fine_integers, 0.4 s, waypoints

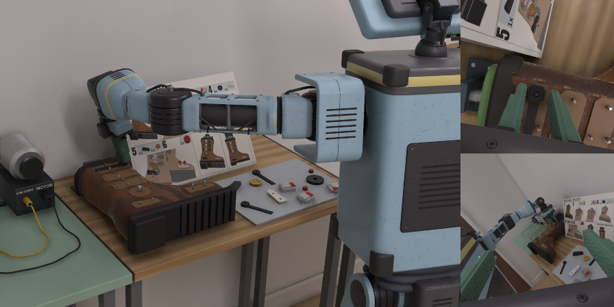R 343 -204 486, 12 99 -7, 93 -14 -35, 110. L 435 630 141, 7 -22 -97, -94 -34 1, 27. Base. Camera -1331 857 978, 87 -26 -42, -27 -96 5
34330,-20410,48573,-14915,-9056,-10063,11000,43550,63043,14107,24460,-17109,2781,2722,0,0,0

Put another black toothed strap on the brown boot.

34328,-20434,48550,-14919,-9054,-10062,11000,45822,48870,13042,27871,-11695,3533,3722,-6,-1,1
